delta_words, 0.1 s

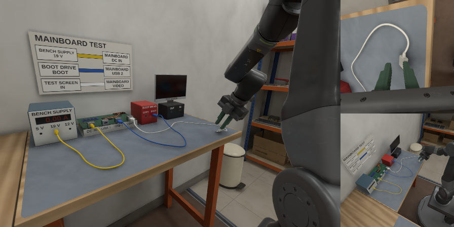R 231 220 664, -30 88 37, 55 47 -69, 21. Base. Camera 263, 1 26 97, 100 -3 0

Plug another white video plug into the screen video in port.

R right 1 tipnear 1 tipright 1 B500500500
